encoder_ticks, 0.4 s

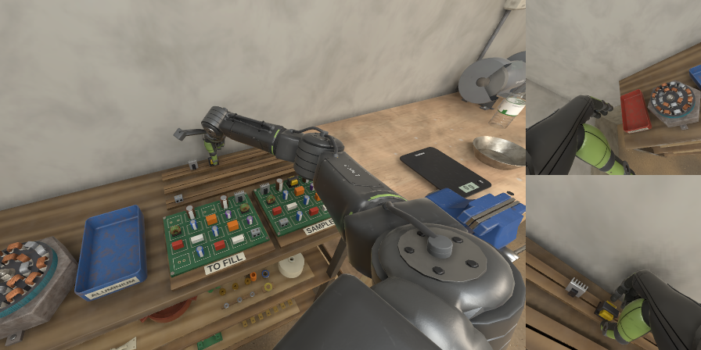R joints 69 37 -68 56 47 -59 43, 680 -347 26, -1 0 -100, 95 -33 -1, 20, tips 15 22 124, 15 71 125, 6 44 74, -10 41 66, -22 39 59. L joints -10 119 26 104 105 -63 28, 462 371 329, 0 0 -100, -100 0 0, 96, tips 15 12 123, 21 -106 124, 4 -106 125, -13 -107 122, -28 -104 102. Torso joints 433. Base. Head -42 43. Camera 85 -54 545, 54 -48 -69, -66 -75 0
2829,2465,1278,2690,2580,1374,2537,20,15,22,124,15,71,125,6,44,74,-10,41,66,-22,39,59,1938,3397,2346,3234,3238,1333,2370,96,15,12,123,21,-106,124,4,-106,125,-13,-107,122,-28,-104,102,433,0,0,2048,1576,2541

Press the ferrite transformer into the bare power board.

2826,2460,1279,2683,2575,1376,2542,11,15,28,124,15,63,125,6,44,74,-10,41,65,-22,39,59,1938,3397,2346,3234,3238,1333,2370,96,15,12,123,21,-106,124,4,-106,125,-13,-107,122,-28,-104,102,433,0,0,2048,1576,2540
